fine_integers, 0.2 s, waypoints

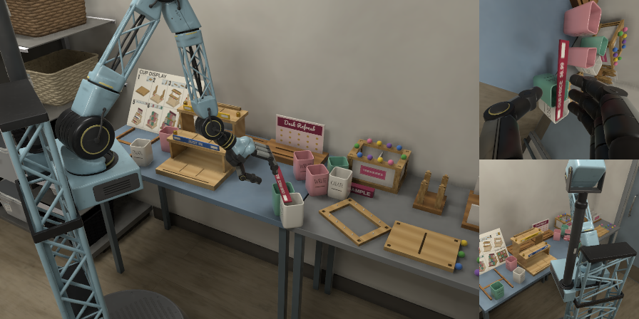R 614 -152 155, 63 -28 -73, 66 -30 68, 49, tips 0 -44 177, 30 28 178, 0 28 178, -30 30 178. Base. Camera -137 -1249 1020, 43 74 -52, 85 -52 -3
61352,-15179,15545,20683,13331,5352,4879,0,-4402,17659,3034,2768,17845,0,2807,17838,-3034,2954,17850,0,0,0

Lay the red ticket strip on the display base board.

61438,-14972,15164,20307,13109,5565,3525,0,-3202,17659,3034,2518,17846,0,2516,17839,-3034,2607,17850,-1,3,2
